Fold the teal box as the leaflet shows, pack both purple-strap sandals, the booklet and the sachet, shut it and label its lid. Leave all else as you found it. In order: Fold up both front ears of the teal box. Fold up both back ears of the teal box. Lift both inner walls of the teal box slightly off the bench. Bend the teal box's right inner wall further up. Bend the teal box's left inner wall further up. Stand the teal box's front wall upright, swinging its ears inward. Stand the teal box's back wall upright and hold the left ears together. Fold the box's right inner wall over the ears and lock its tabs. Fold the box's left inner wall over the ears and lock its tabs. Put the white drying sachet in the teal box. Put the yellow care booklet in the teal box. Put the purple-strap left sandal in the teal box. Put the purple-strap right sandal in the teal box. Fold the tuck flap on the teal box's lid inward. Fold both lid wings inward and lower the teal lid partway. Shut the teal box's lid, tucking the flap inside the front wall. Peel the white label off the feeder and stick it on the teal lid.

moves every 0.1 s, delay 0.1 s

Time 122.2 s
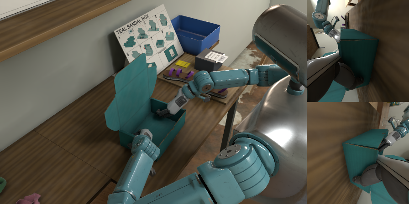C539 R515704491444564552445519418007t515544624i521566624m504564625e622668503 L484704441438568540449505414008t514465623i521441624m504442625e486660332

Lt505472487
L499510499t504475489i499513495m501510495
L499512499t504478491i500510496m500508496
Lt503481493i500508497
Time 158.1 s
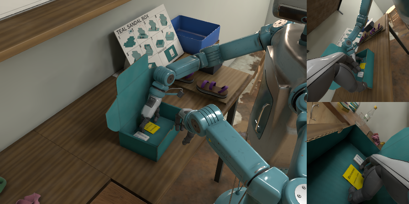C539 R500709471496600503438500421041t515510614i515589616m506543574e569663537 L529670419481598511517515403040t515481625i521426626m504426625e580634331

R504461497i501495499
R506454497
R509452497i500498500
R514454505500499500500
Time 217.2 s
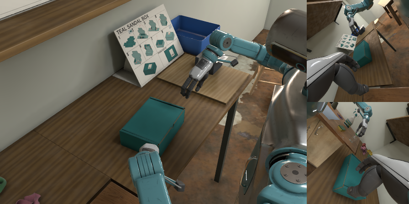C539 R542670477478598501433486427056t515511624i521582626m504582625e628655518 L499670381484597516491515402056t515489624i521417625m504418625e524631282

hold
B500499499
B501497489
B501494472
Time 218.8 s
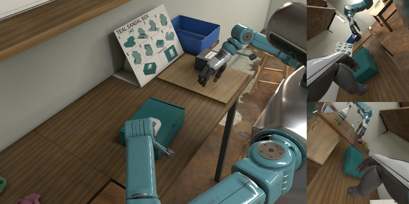C539 R562670495479598505420486441056t515511624i521583626m504582625e654655519 L501670409488598518473515405056t515489624i521417625m504418625e508631307

Rt500484501i496518500m501468475
Rt500480499i495517499m502466459
Rt500484498i496513497m501479460
Rm500492476
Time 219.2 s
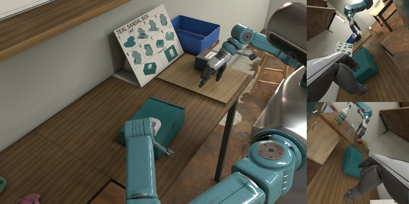C539 R562670495479598505420486441067t515492624i516602625m505545586e654655519 L501670409488598518473515405056t515489624i521417625m504418625e508631307

Rm501498492
Rm500500496
hold
R499500502
R496500507503501502500
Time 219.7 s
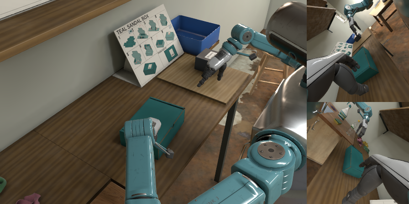C539 R562670495479598505420486441072t515488623i515606624m506544575e654655519 L501670409488598518473515405056t515489624i521417625m504418625e508631307

R492501514506503504500e503495501
R488501523510505507500e505490502
R484500533514506509500e506488503
R482497543519507511500e507486503
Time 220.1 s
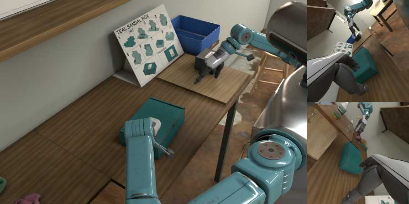C539 R557670503473595517418486444072t515488623i515606624m506544575e655652520 L501670409488598518473515405056t515489624i521417625m504418625e508631307

R483494552524507512500e509483503
R486489559529506514500e512481502
R490484564534505514500e514481501
R496478566539502513500e516479500
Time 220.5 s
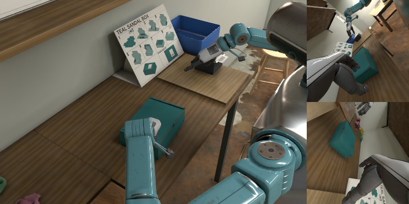C539 R550666527460576552415491447072t515488623i515606624m506544575e659644521 L501670409488598518473515405056t515489624i521417625m504418625e508631307

R502472565543500511500e518477499
R509469561546497509500e521479496
R516468553548493505500e522479494
R522472542548491500500e524480492
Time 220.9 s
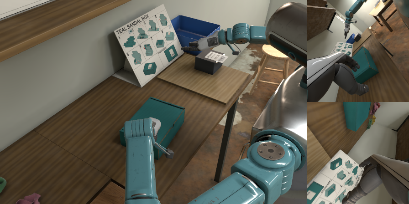C539 R551652555450524583417513446072t515488623i515606624m506544575e667635519 L501670409488598518473515405056t515489624i521417625m504418625e508631307

R526479531547489495500e524484490
R530489522546486490500
R535501515543485486500
R539512509538484483500e524489485 Le501500500
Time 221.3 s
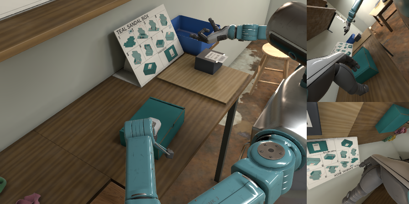C539 R563643567435475571430556456072t515488623i515606624m506544575e677628515 L501670409488598518473515405056t515489624i521417625m504418625e508631307

R543521506534484480500e524493485
R547529504529485478500e523496484
R549534502525487477500e521498484
R550535501521488478500e520502484
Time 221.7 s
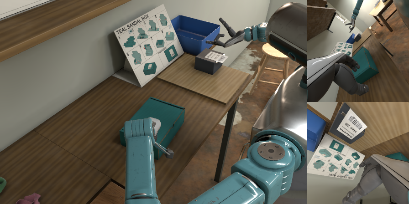C539 R581653568413471540460589478072t515488623i515606624m506544575e687626508 L501670409488598519473515405056t515489624i521417625m504418625e508631307

R548535501516490479500e516503486
R544532500512491481500e513503488
R537528499509493485500e510502490
R529522499506495489500e507502493
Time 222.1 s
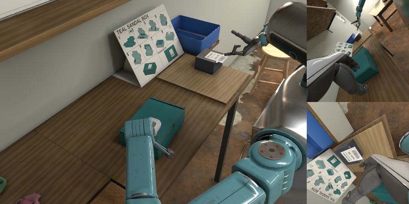C539 R600668567403491522490599496072t515488623i515606624m506544575e693627502 L501670409488598518473515405056t515489624i521417625m504418625e508631307

R520515498503496492500e504502496
R511507499
R503503500500500498500
R500501500500500499500
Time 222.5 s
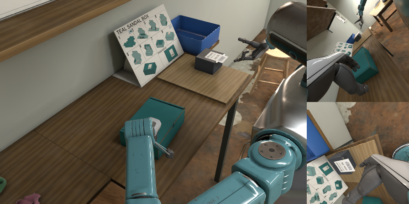C539 R608674566401500517499600500072t515488623i515606624m506544575e695628500 L501670409488598518473515405056t515489624i521417625m504418625e508630307

hold
hold
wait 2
R499499499
hold
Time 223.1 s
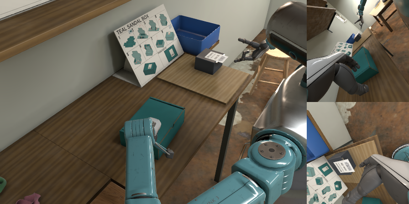C539 R607674566401500517500600500072t515488623i515606624m506544575e695627500 L501670409488598518473515405056t515489624i521417625m504418625e508630307

hold
hold
R499502501t500509501i500496501
R498504502t500515502i500490502
R497506504t500516501i500489501
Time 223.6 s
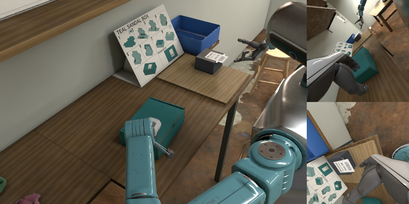C539 R607674567401500517500600500062t515495624i515601625m506544575e694628501 L501670409488598518473515405056t515489624i521417625m504418625e508630307

R496507505t500513500i500487500
R496507505t500511500i500489500
R496508504t500512500i500488500
R497508504t500515500i500487500
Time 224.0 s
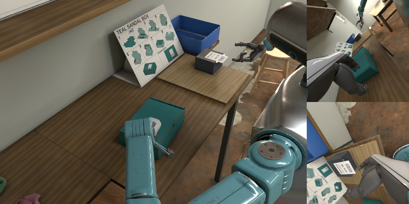C539 R605678568401500517500600500039t515511625i515586625m506544575e692629503 L501670409488598518473515405056t515489624i521417625m504418625e508630307

R497507505i500488500
R496508504t500509500i500488500
R496508504t500502499i500495499m500500499
R497507505t502515496i502483496m500500497
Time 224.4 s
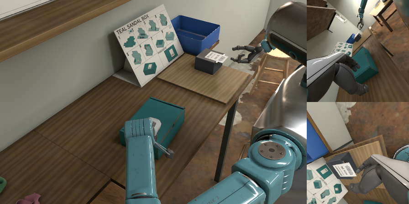C539 R604681570401500517500600500020t515523624i515572625m506544574e689629506 L501670409488598518473515405056t515489624i521417625m504418625e508630307

R497507504t500501500i500497500m501500500
R497507504t501508499i501492499m500500499
R497508504t501518495i502483495m500500498
R497508503t499496501i499504501m500500501
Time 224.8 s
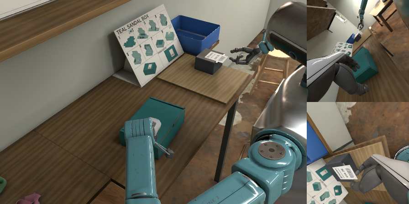C539 R603684572401500517500600500004t516533622i517560623m506544572e687630508 L501670409488598518473515405056t515489624i521417625m504418625e508630307

R498507502t499491502
R499507501m500500502
R499507502t500494501i499505501
R499507501
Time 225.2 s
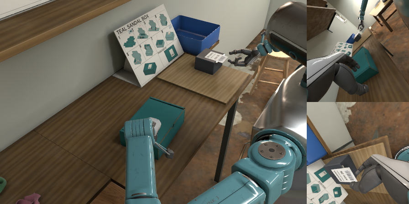C539 R602687573401500517500600500017t515525624i515569625m506544574e685631509 L501670409488598518473515405056t515489624i521417625m504418625e508630307

R500507500
R500506500
R500506500
R500507500
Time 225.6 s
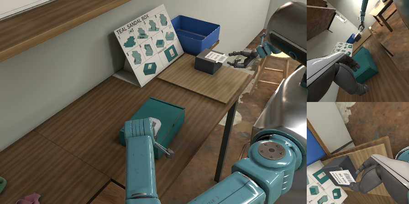C539 R602690573401500517500600500017t515524624i515569625m506544574e684631510 L501670409488598518473515405056t515489624i521417625m504418625e508630307

R500506500
hold
hold
hold
R497501501
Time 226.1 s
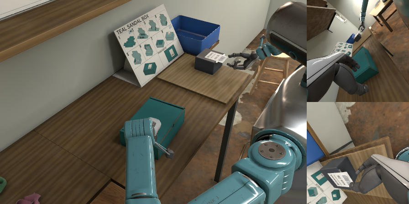C539 R602691573401500517500600500017t515524624i515569625m506544574e683631511 L501670409488598518473515405056t515489624i521417625m504418625e508630307

R494500502
R490500503
R488499503
R488500503
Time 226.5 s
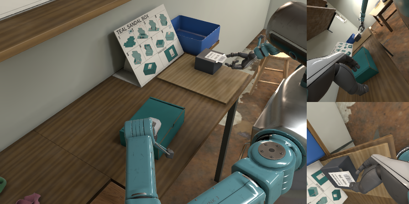C539 R598691574401500517500600500017t515524624i515569625m506544574e681631512 L501670409488598518473515405056t515489624i521417625m504418625e508630307

R489500503
R492500502
hold
hold
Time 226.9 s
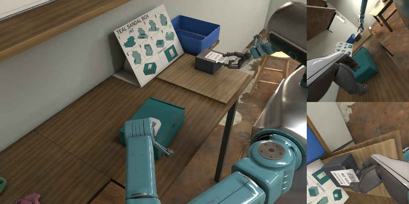C539 R595691575401500517500600500017t515524624i515569625m506544574e679631514 L501670409488598518473515405056t515489624i521417625m504418625e508630307

hold
Rt500505500i500495500
hold
Rt500505500i500494500
Rt500504500i500494500
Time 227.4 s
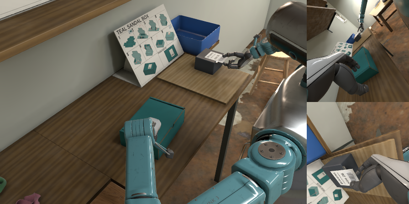C539 R595691575401500517500600500010t515529624i515565626m506544574e679631514 L501670409488598518473515405056t515489624i521417625m504418625e508630307

Rt500504500i501494500
Rt500504500i501494500
Rt500504500i501494500
Rt500504500i501494500
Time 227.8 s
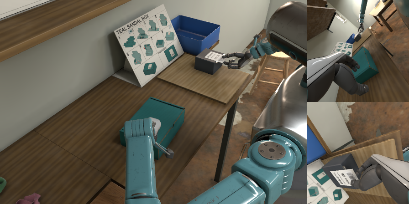C539 R595691575401500517500600500002t515533624i516558626m506544574e679631514 L501670409488598518473515405056t515489624i521417625m504418625e508630307

Rt500504500i501494500
Rt500504500i501495499
Rt500504500i500496499
Rt500504500
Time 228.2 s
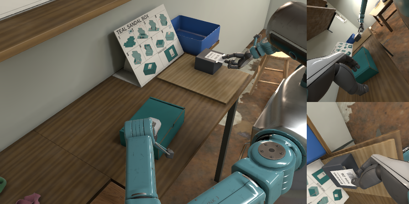C539 R595691575401500517500600500000t515538624i517552625m506544574e679631514 L501670409488598518473515405056t515489624i521417625m504418625e508630307

Rt500502500i499500500
Rt500503499i501496499m500500499
Rm500500497
Rt500504498i501494498
Rt500504499m500500497
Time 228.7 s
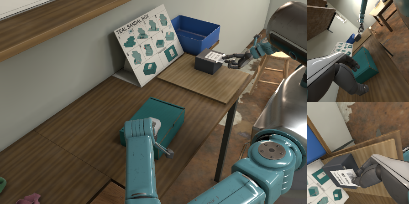C539 R595691575401500517500600500000t515539624i517551625m506544572e679631514 L501670409488598518473515405056t515489624i521417625m504418625e508630307

Ri500496499m500500497
hold
hold
hold
R501497500 Lt500497500i500503500m500502500
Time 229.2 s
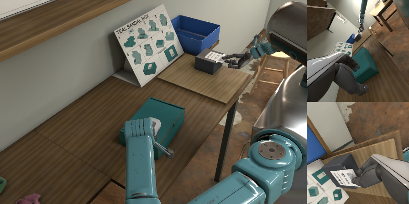C539 R595691575401500517500600500000t515539625i517551625m506544569e679631514 L501670409488598518473515405056t515489624i521417625m504418625e508630307

R502495499 Lt500492500i500509500m500508500
R504492498 Lt500488500i500512500m500511500
R505490497 Lt500489500i500512500m500511500
R505486497 Lt500497500i500502500m500501500
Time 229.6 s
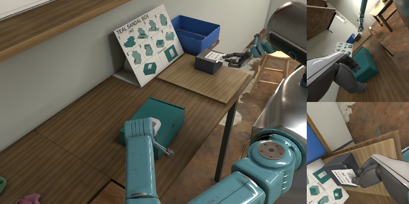C539 R596689575401500517500600500000t515539625i517551625m506544569e681631512 L501670409488598518473515405039t515480624i521427625m504426625e508630307

R503482498 Lt501485497i500509498m500505499
R501477499 Lt500498500i500503500m500503500
R498472499 Lt500496499i500502500m500502500
R491467496 Lt501485496i500510498m500506499
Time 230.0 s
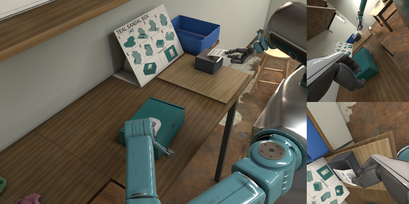C539 R597680574401500517500600500000t515539625i517551625m506544569e685630510 L501670409488598518473515405023t515471624i521434624m504432625e508630307

R483465489499499499500e504498498 Lt500499500i500501500m500501500
R472476471498499497500e503499498 Lt501489497i500507498m500504499
R463489454497499495500e501499499 Lt499510503i500494502m500498501
R459496445497498495500
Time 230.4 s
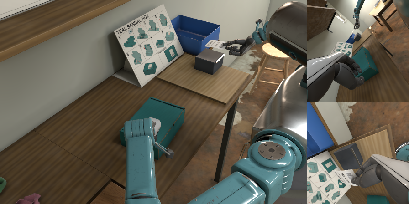C539 R588669565401504516504600498000t515539625i517551625m506544569e686629509 L501670409488598518473515405012t516464622i521439624m504434624e508631307

R459499443496498494500 Lm500498501
R459500442496499494500
R459499443496499494500
R460499444496498495500
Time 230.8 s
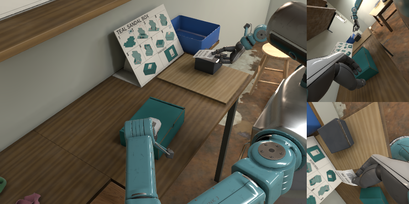C539 R570669540402513513512599493000t515539625i517551625m506544569e680628513 L501670409488598518473515405025t515473625i521433626m504433625e508631307

R460500445496498495500
R462501447497499495500
R464501450497499496500e452503518 L499500502
R466502454497499497500e450501515 L495502512498502499500
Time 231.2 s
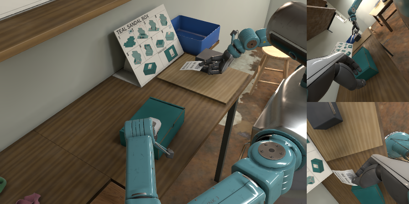C539 R554669517403521510520597489000t515539625i517551625m506544569e662630522 L501670409488598518473514405025t515473625i521433626m504433625e508630307

R467502456498499497500 L490504524496504498500
R468504458498499497500 L484505537494506497500
R468503458498498497500 L481505545494508497500
R469503458498498497500 L481506548493509497500
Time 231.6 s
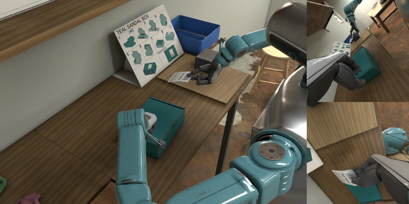C539 R540670498404525508524596487000t515539625i517551625m506544569e640632526 L496672420492599513467509406025t515473625i521433626m504433625e498633325

R469502458498499498500e445500496 L480507549493508497500
R469503457498499498500 L480507549493508497500
R469503457498498497500 L482506545493507497500
R469503457498498497500 L489504528496505498500
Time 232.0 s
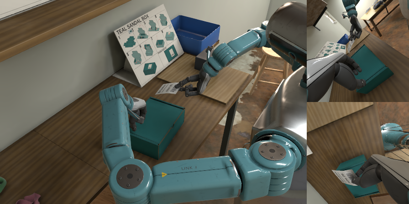C539 R526672480405529505528595485000t515539625i517551625m506544569e616632522 L489675440499600502455502411025t515473625i521433626m504433625e493634354

R471504460498499498500 L496501510
R479512470499499498500
R488520483e481507489
R496516494e493506495
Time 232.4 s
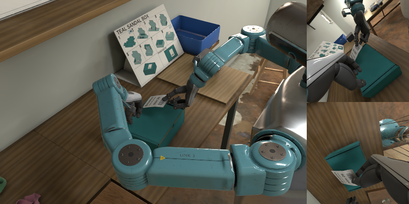C539 R515675465406533503532593483000t515539625i517551625m506544569e600635515 L487675445500600500453500412025t515473625i521433626m504433625e494634358

R499506499
hold
hold
hold
